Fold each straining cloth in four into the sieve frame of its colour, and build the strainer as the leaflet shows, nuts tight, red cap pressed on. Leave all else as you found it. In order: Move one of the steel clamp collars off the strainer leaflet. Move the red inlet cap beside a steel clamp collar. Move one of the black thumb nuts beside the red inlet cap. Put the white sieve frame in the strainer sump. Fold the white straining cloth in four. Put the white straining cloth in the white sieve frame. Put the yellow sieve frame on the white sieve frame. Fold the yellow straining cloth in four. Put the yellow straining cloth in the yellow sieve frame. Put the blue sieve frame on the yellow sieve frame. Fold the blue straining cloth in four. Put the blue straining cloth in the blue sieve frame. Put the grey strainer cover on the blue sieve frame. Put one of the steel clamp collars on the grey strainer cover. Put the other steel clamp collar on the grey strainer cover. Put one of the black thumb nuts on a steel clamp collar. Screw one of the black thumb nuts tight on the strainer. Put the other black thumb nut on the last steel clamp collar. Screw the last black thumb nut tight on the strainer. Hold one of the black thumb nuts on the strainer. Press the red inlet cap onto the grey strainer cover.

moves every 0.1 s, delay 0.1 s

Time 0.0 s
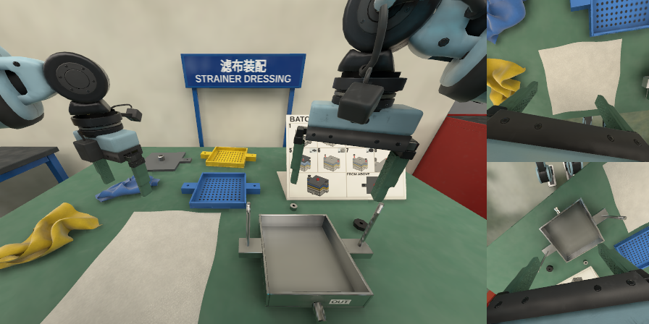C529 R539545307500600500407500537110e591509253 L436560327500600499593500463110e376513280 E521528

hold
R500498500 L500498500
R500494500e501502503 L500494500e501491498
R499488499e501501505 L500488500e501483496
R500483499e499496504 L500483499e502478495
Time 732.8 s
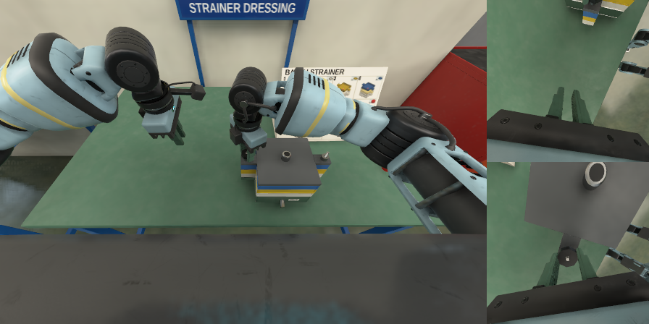C555 R505607330500600501547501412033e577562305 L458589330500599514500514401016e389551291 E500554

R503500498500506499500
R503500498500505499500
R502500498499505499500
R503500498499506499500
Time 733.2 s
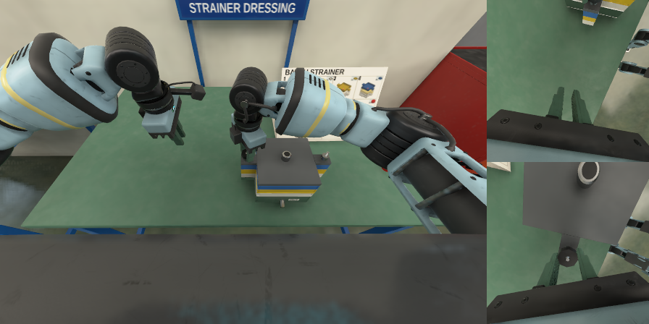C555 R505607330500600501542501409033e577562305 L458589330500599514500514401016e389551291 E500554

R502500498500506499500
R502500498500505499500
R502500498499505499500
R502500498499506500500
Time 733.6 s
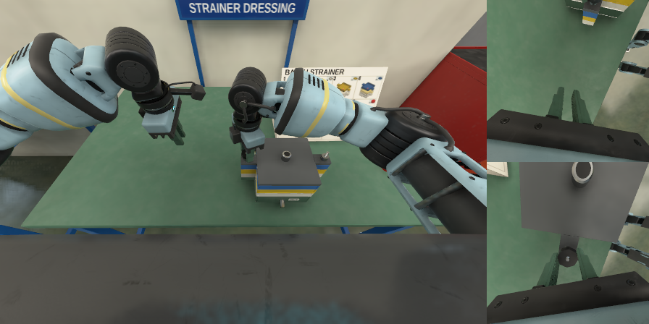C555 R505607330501600501537501407033e577562305 L458589330500599514500514401016e389551291 E500554

R502500498499506500500
R502500498500506499500
R502500498500508499500
R502500498499511500500
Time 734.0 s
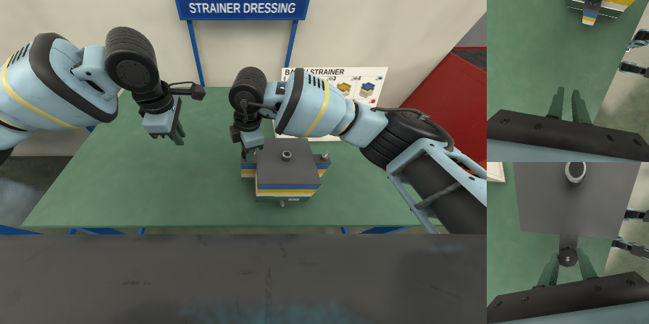C555 R505607330501600501528501404034e577563305 L458589330500599514500514401016e389551291 E500554

R502500498499508500500
R501500498499504500500
hold
hold
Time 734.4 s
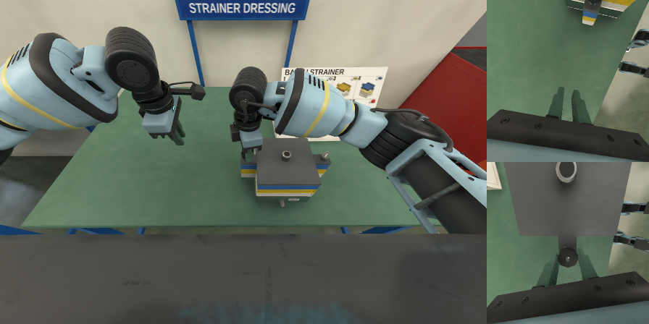C555 R505607330501600501522501402034e577563305 L458589330500599514500514401016e389551291 E500554

hold
hold
hold
hold
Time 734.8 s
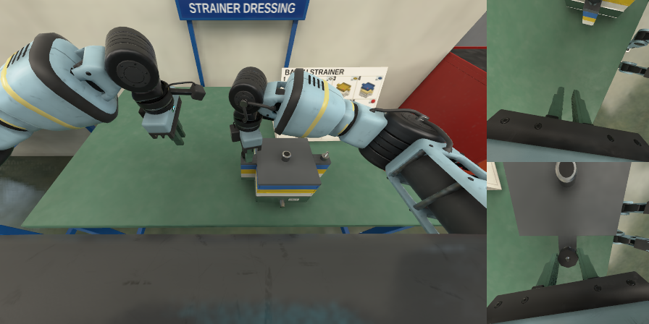C555 R505607330501600501522500402034e577563305 L458589330500599514500514401016e389551291 E500554

hold
hold
hold
hold
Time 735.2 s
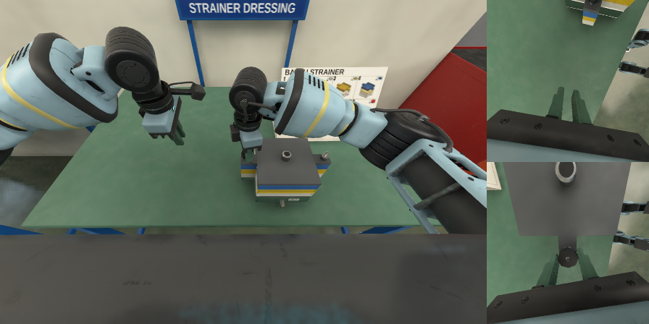C555 R505607330500600501522501402035e577563305 L458589330500599514500514401016e389551291 E500554

hold
hold
hold
hold
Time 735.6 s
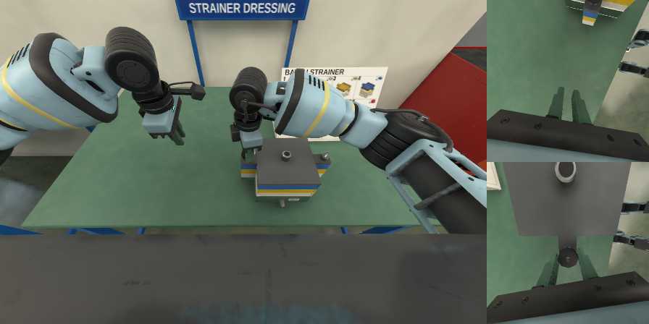C555 R505607330500600501522500402035e577563305 L458589330500599514500514401016e389551291 E500554

hold
R501499498
hold
hold
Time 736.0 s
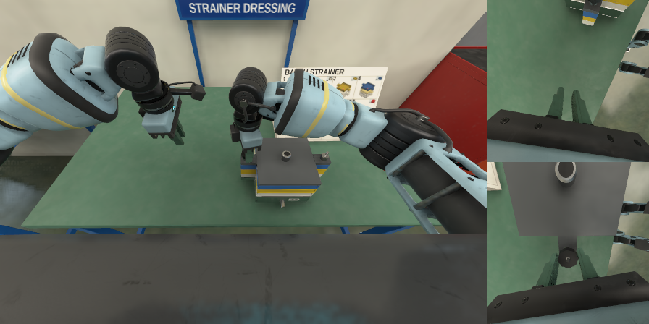C555 R505607330501600501522501402035e577563305 L458589330500599514500514401016e389551291 E500554

hold
R500500499500500500500
hold
hold
